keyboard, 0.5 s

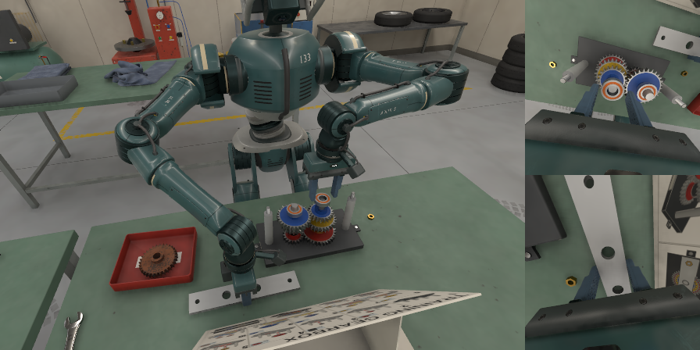R -65 629 339, 0 100 0, 22 0 -98, 48. L 140 472 508, -2 100 0, -98 -2 -21, 49. Base. Camera 1443, -2 62 78, 100 3 0

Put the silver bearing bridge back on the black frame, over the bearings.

R> x10 L> r2 x24
